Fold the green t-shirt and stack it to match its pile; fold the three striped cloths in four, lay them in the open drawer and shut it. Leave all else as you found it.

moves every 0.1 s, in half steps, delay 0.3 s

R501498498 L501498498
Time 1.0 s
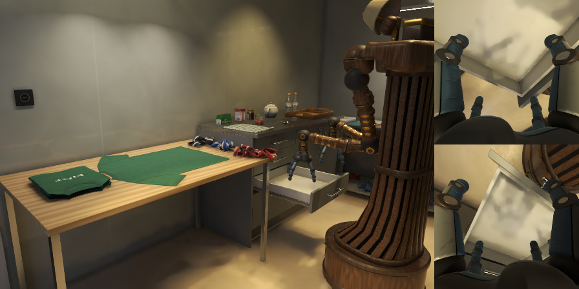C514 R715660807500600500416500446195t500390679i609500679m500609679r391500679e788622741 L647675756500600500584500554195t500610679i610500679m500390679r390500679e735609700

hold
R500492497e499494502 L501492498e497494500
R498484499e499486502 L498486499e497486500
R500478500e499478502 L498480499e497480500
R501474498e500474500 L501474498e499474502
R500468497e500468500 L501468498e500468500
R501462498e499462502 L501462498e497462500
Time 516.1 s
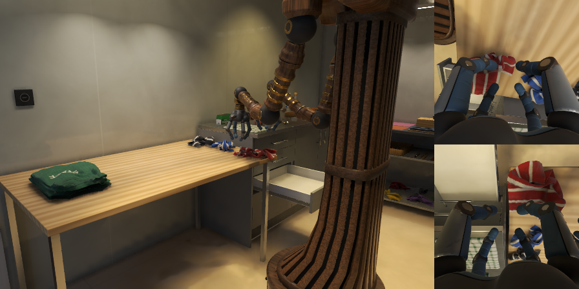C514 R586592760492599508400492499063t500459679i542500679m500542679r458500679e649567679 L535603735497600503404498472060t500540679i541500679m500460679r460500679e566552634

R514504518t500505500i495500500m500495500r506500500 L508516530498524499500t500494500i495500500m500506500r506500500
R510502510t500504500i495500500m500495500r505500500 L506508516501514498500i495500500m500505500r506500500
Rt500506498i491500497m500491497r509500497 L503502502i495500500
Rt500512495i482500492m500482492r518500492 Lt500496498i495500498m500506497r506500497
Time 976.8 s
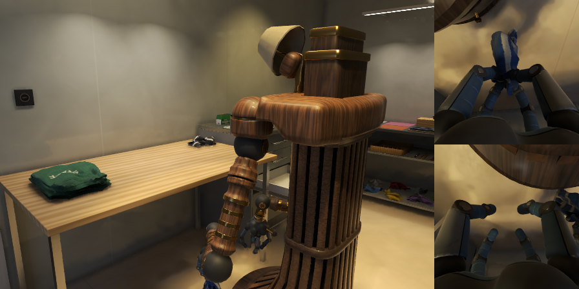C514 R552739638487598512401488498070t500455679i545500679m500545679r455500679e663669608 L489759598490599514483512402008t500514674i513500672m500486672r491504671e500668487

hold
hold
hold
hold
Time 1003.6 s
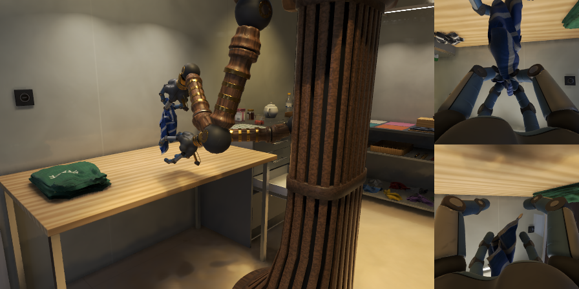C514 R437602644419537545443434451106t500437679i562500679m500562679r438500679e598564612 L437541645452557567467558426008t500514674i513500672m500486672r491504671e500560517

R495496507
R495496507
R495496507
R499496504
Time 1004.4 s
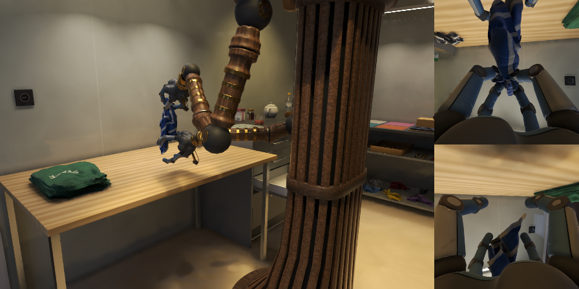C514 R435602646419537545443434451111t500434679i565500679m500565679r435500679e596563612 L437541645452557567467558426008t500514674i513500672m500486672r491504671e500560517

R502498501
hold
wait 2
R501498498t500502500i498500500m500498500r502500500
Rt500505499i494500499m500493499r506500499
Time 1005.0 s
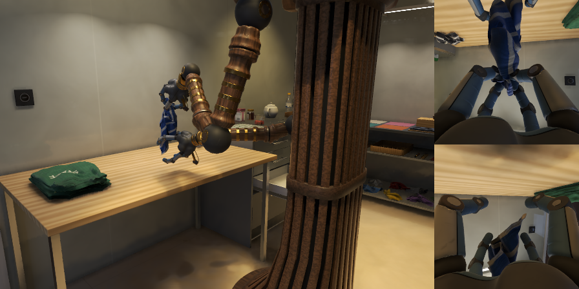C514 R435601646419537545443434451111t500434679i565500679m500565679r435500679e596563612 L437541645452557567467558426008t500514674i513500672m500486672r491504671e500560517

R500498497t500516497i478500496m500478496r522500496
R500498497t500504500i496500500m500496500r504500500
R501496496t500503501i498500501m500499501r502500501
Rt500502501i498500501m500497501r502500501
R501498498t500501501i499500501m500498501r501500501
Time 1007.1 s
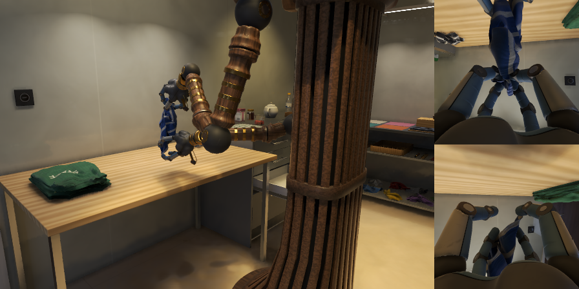C514 R432601644419537545443434451057t500461679i540500679m500538679r460500679e594563611 L437541645452557567467558426008t500514674i513500672m500486672r491504671e500560517

R500496497t500505500i495500500r505500500
Rt500504500i495500500r505500500
Rt500505500i495500500m500495500r505500500
R503498500t500504500i495500500r505500500
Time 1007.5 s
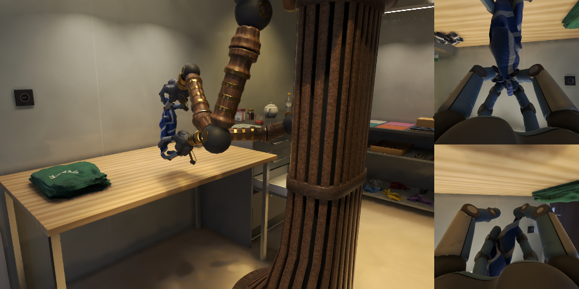C514 R432601643419537545443434451043t500468679i533500679m500531679r467500679e593563611 L437541645452557567467558426008t500514674i513500672m500486672r491504671e500560517

Rt500503499i495500498m500494498r505500498
Rt500510495i485500493m500485492r515500493
Rt500504500i496500500m500497500r504500500
hold
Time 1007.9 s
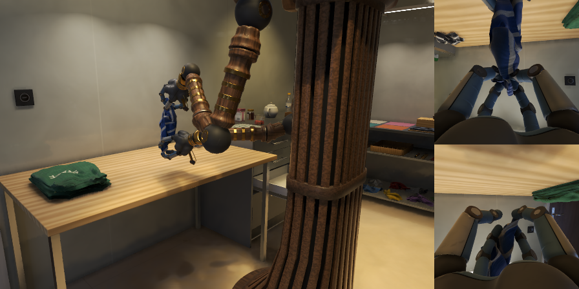C514 R432600643419537545443434451033t500474679i528500679m500526679r473500679e593563611 L437541645452557567467558426008t500514674i513500672m500486672r491504671e500560517

Rt500496502i504500503m500505503r496500503
Rt500507497i490500495m500489495r510500495
Rt500501501i499500501m500499501r501500501
Rt500502500i497500499m500497499r503500499
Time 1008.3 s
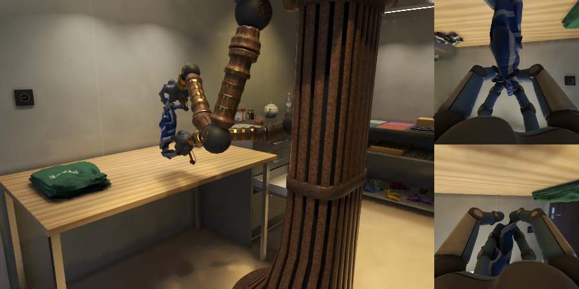C514 R431600643419537545443434451023t500478678i522500678m500521678r478500678e593563611 L437541645452557567467558426008t500514674i513500672m500486672r491504671e500560517

Rt500510495i485500492m500485492r515500492
Rt500499500i501500501m500501501r498500501
Rt500507496i491500495m500491495r509500495
Rt500495504i508501504m500507504r492501504
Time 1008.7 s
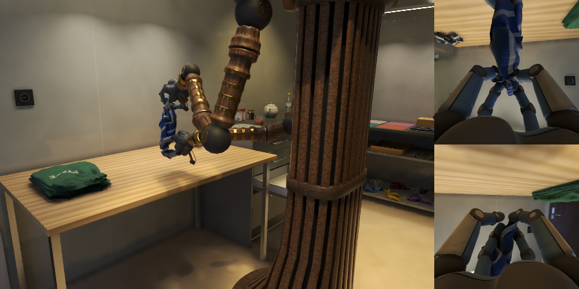C514 R431600643419537545443434451017t500481678i518500677m500517677r482500677e593563611 L437541645452557567467558426008t500514674i513500672m500486672r491504671e500560517

Rt500501500i497500498m500496498r504500498
Rt500506497i488501493m500487492r513501493
Rt500500501i500500502m500501502r500500502
Rt500497503i507501504m500505503r494501504
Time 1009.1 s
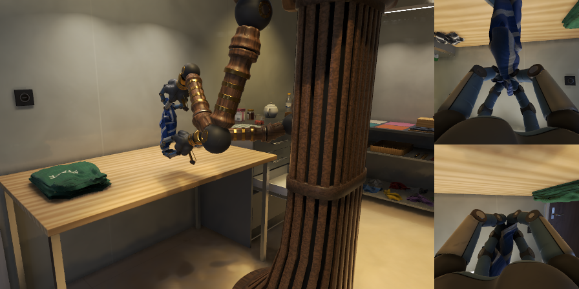C514 R431600643419537545443434451011t500484677i516500676m500515676r484500676e593563611 L437541645452557567467558426008t500514674i513500672m500486672r491504671e500560517

Rt500503499i493501497m500492496r507502496
Rt500499501i501500501m500501501r499501501
Rt500504498i493500497m500493497r507500497
Rt500510494i484501490m500483490r517501490
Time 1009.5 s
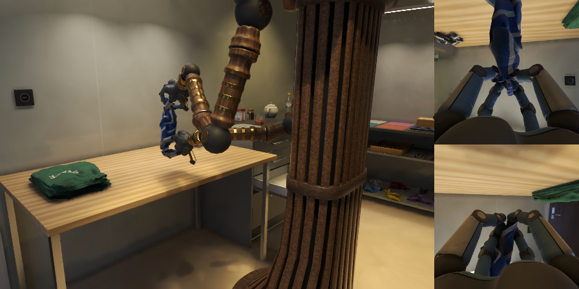C514 R432600643419537545443434451012t500484678i517500678m500516678r483500678e593563611 L437541645452557567467558426008t500514674i513500672m500486672r491504671e500560517

Rt500498502i501501502m500502502r499500502
Rt500500501i496501498m500496498r504502498
Rt500505497i488501493m500487492r513502492
Rt500497501i501501501m500503501r498501501
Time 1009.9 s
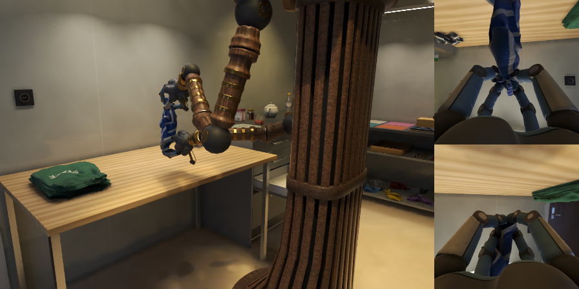C514 R431600643419537545443434451003t500490675i513499676m500512676r488498676e593563611 L437541645452557567467558426008t500514674i513500672m500486672r491504671e500560517

Rt500497502i503501502m500502501r498501501
Rt500505498i490501495m500489494r511502494
Rt500518489i474501482m500473482r526501482
Rt500499501i500501501m500501501r499501501
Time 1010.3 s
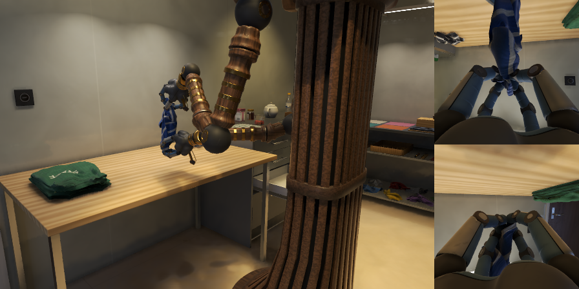C514 R431600643419537545443434451007t500487677i514499677m500514677r486499677e593563611 L437541645452557567467558426008t500514674i513500672m500486672r491504671e500560517

Rt500501499i495502497m500494497r505502497
Rt500510494i482502488m500481488r519502488
Rt500519487i470501478m500469477r531501478
Rt500517489i472501480m500471479r529501480
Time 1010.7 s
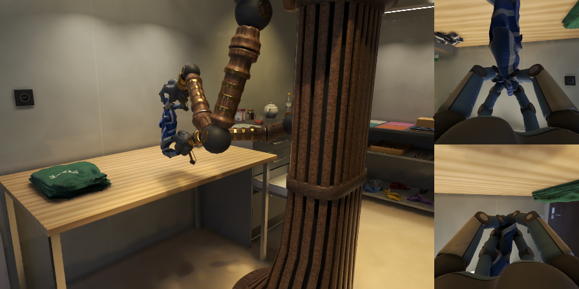C514 R431600643419537545443434451004t500489676i513499677m500513678r486499677e593563611 L437541645452557567467558426008t500514674i513500672m500486672r491504671e500560517

Ri473501482m500473481r527501481
Rt500515490i474501482r526501481
Rt500522484i465501472m500464471r535501472
Rt500524482i463501469m500462468r537501469
Rr538501468
Ri463501469
Rm500462468
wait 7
R511488508500500497500 L496510492498502499500
R522478518498500496500 L488520486498504499500
R527476521498500496500 L485524487498504499500
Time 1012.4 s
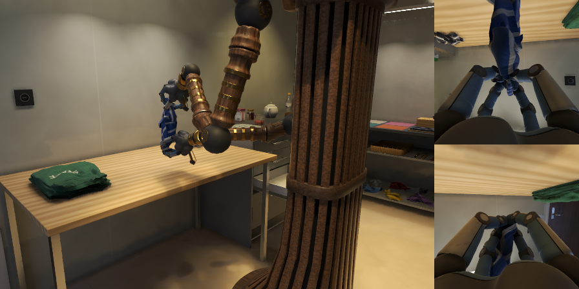C514 R432600643419537545443434451000t500492675i511499676m500511676r489499676e593563611 L437541645452557567467558426008t500514674i513500672m500486672r491504671e500560517

R528476522498500496500 L485524487498504499500
R527476521498502496500 L485524487498504499500
R527476521497502498500 L485524487498504499500
R525476523497500498500 L484524484498504499500
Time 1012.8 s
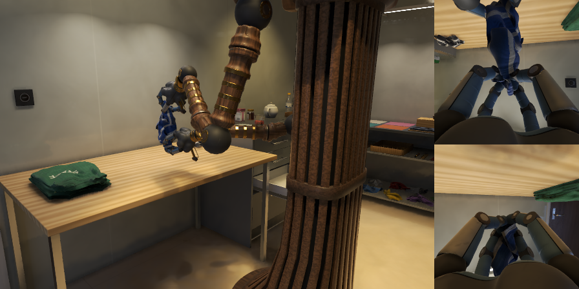C514 R434598645419539545442435451000t500492675i511499676m500511676r489499676e596563612 L435545643453558567466558426008t500514674i513500672m500486672r491504671e500560514

R525476523498500496500 L486524485498504499500
R525476520498500496500 L485524487497504498500
R525476520498500496500 L483522486
R525476523 L485524487497504500500
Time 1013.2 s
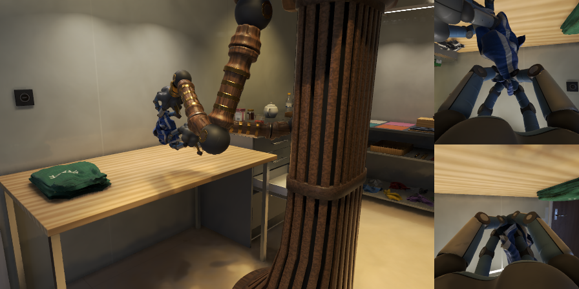C514 R440593650421542544439436453000t500492675i511499676m500511676r489499676e600564613 L431551640456559568464557426008t500514674i513500672m500486672r491504671e498558508

R527476521500500497500 L486524488497504500500
R521472515498500496500 L491528489498504499500
R516466512 L496532492497504498500
R515464510498500499500 L496534492497504498500
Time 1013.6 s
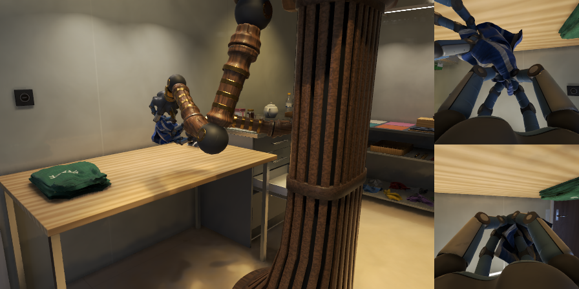C514 R445588655422545543438437454000t500492675i511499676m500511676r489499676e604564613 L427556637458561568463557426008t500514674i513500672m500486672r491504671e496557504

R515466510500500497500 L496536492498504499500
R515466510498502496500 L496534492497504500500
R513464509 L497534493496504499500
R513464509498500499500 L497534493497504498500
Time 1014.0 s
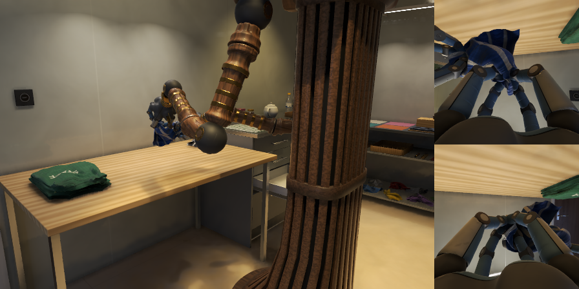C514 R449580658423548543436438455000t500492675i511499676m500511676r489499676e605564613 L424565635462563568461555426008t500514674i513500672m500486672r491504671e495556500

R515466510498500499500 L496534492498504499500
R514466508500500497500 L496534492498504499500
R514464508500500497500 L497534493497504498500
R515464510497500498500 L497534493496504499500
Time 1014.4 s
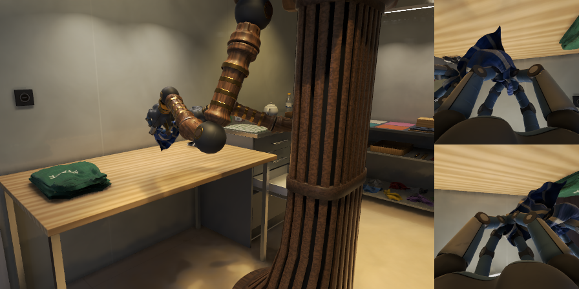C514 R452573661424550542435439456000t500492675i511499676m500511676r489499676e605564614 L422573634464565567459554427008t500514674i513500672m500486672r491504671e495555497

R513466509 L496532495
R508480506 L498518496498502499500
R505492503
hold
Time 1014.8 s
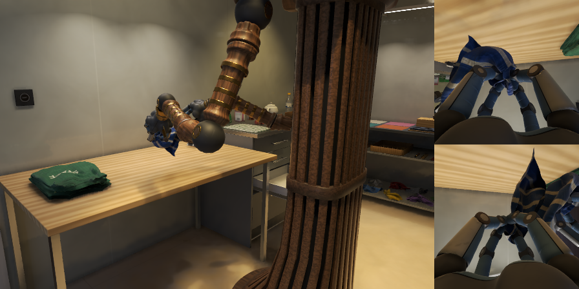C514 R455566663425552542433439456000t500492675i511499676m500511676r489499676e604564614 L421581632467566567457553427008t500514674i513500672m500486672r491504671e493554495

hold
hold
hold
L503498502
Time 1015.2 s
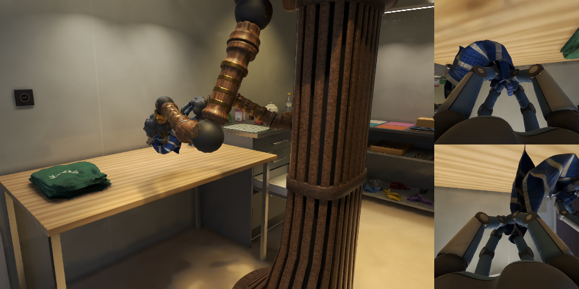C514 R455563663426552542433439457000t500492675i511499676m500511676r489499676e603564614 L420584631468567567457553427008t500514674i513500672m500486672r491504671e493553494

L504498505
L505498503
hold
hold
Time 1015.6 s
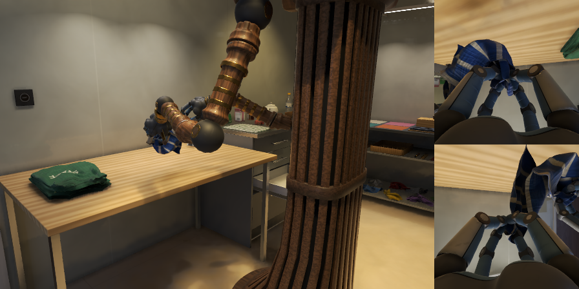C514 R455563663426552542433439457000t500492675i511499676m500511676r489499676e603564614 L421584632468567567457553427008t500514674i513500672m500486672r491504671e493553494

hold
hold
hold
hold
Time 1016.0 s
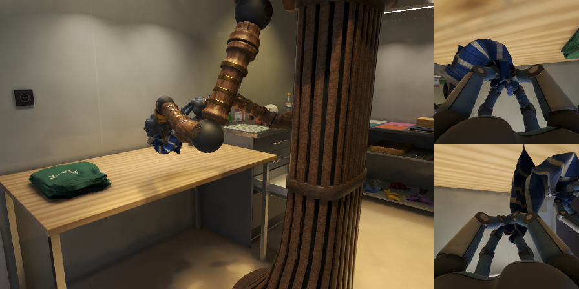C514 R455563663426552542433439457000t500492675i511499676m500511676r489499676e603564614 L421584632468567567457553427008t500514674i513500672m500486672r491504671e493553495

hold
hold
hold
hold
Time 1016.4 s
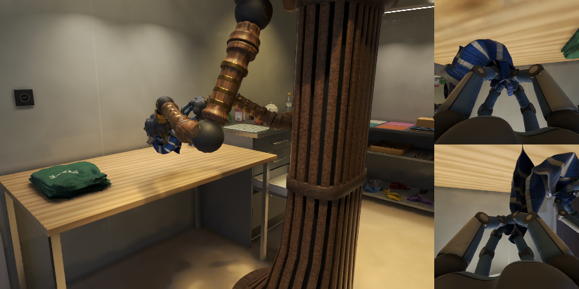C514 R455563663426552542433439457000t500492675i511499676m500511676r489499676e603564614 L421584632468567567457553427008t500514674i513500672m500486672r491504671e493553495

L503498500497500500500
L503498500496500499500
L504496501497500498500
L502496501494500498500t500480487i471500479m500528480r524496482
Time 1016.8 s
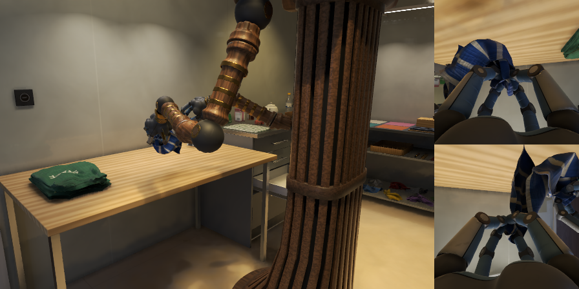C514 R455563663426552542433439457000t500492675i511499676m500511676r489499676e603564614 L421584632468567567457553427008t500514674i513500672m500486672r491504671e493553495

L502498501494500498500t500482488i474500481m500526482r522496484
L503498500495500497500t500484489i475500483m500524483r520496485
L503498500494500498500t500490494i483500490m500517490r513496492
L504496501494500498500t500502500i500501500m500501500r496496502
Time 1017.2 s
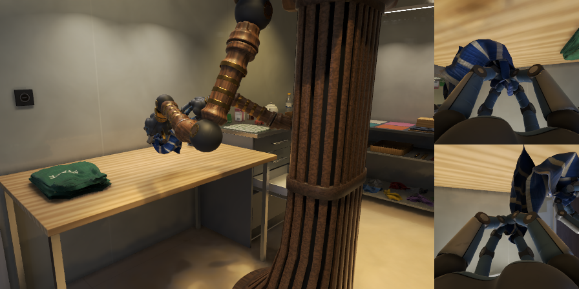C514 R455563663426552542433439457000t500492675i511499676m500511676r489499676e603564614 L421584632469570564458551425008t500514674i513500672m500486672r491504671e491553496

L504498501495500497500t500513504i514500505m500487505r483496507
L502498501497500498500t500513505i514500506m500487506r483496508
L502498501496500499500t500516504i520500506m500481506r477497507
L503496500494500498500t500505502i508500503m500492503r491499503
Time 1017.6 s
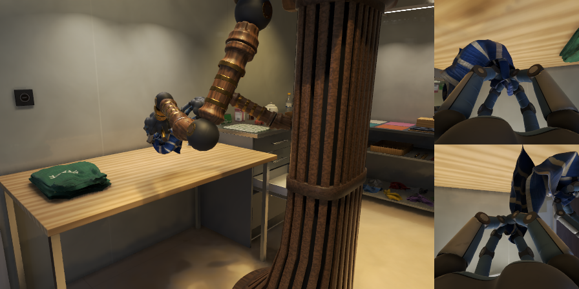C514 R455563663426552542433439457000t500492675i511499676m500511676r489499676e603564614 L421584632471573561459548423009t500515674i514500673m500486673r490504672e489553498

L502496497494500498500t500507500i508500500m500492500r492500500
L503494495494500498500t500501499i501500499m500499499r500500499
L500494493494500498500t500507500i506500500m500494500r494500500
L500494493495500497500t500502500i502500500m500498500r498500500
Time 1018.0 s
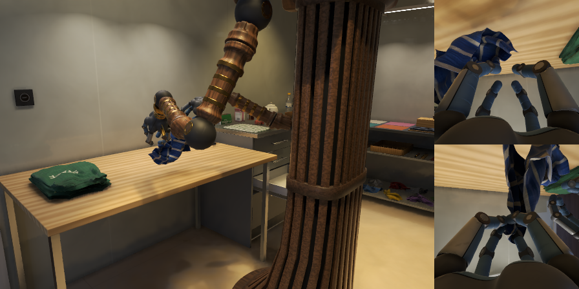C514 R455563663426552542433439457000t500492675i511499676m500511676r489499676e603564614 L421584632472576558460546421042t500531679i531500679m500469679r468500680e486552499

L502494494495500497500t500507500i507500500m500493500r493500500
L502492494494500498500t500502500i502500500m500497500r498500500
L502494494494500498500t500507500i507500500m500492500r493500500
L502494494494500498500t500502500i503500500m500497500r497500500
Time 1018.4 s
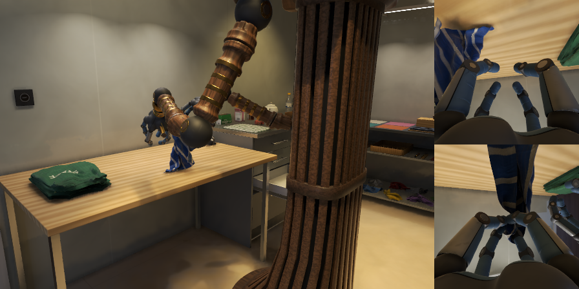C514 R455563663426552542433439457000t500492675i511499676m500511676r489499676e603564614 L420583631474579555461543419051t500536679i535500679m500465679r465500679e483551500

L502494494494500498500t500507500i508500500m500493500r492500500
L501494496497500498500t500502500i502500500m500498500r497500500
L502494494495500497500t500507500i507500500m500493500r493500500
L502494494494500498500t500506500i506500500m500494500r494500500
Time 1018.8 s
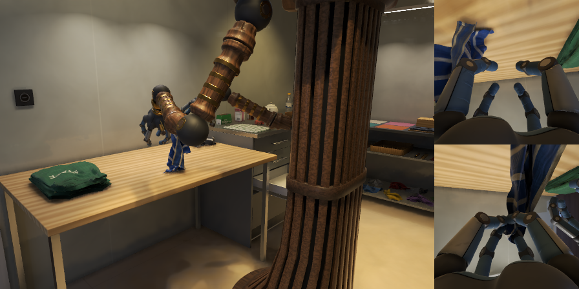C514 R455563663426552542433439457000t500492675i511499676m500511676r489499676e603564614 L420583629475582552462541417061t500541679i540500679m500460679r460500679e480549501

Lt500505500
hold
hold
hold
